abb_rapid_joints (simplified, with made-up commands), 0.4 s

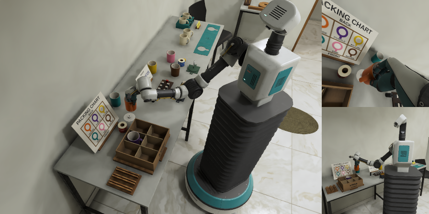R joints 38 9 71 -24 -93 59, 564 -393 197, -3 3 -100, 37 -93 -4, 0, tips 16 36 125, 23 52 122, 4 49 116, -10 40 66, -21 39 60. Torso joints 444. Base. Camera 907 563 1227, -34 -60 -73, -88 48 1
MoveAbsJ [37.9,9.0,71.0,-24.4,-93.1,58.7], v10, fine, tool0;
g_MoveTo 0.2;
Set_thumb [15.8,35.6,125.4];
Set_index [22.9,52.3,121.8];
Set_middle [4.0,49.4,116.1];
Set_ring [-10.0,40.1,66.4];
Set_little [-21.0,38.7,59.8];
Set_torso [444.3];
Set_base [0.0,0.0,0.0];

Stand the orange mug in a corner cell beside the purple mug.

MoveAbsJ [36.7,0.4,75.3,-22.7,-85.1,36.3], v300, fine, tool0;
g_MoveTo 0.0;
Set_thumb [13.2,65.8,111.7];
Set_index [20.7,41.6,116.4];
Set_middle [5.6,38.8,108.9];
Set_ring [-10.1,40.3,65.5];
Set_little [-20.7,38.6,59.8];
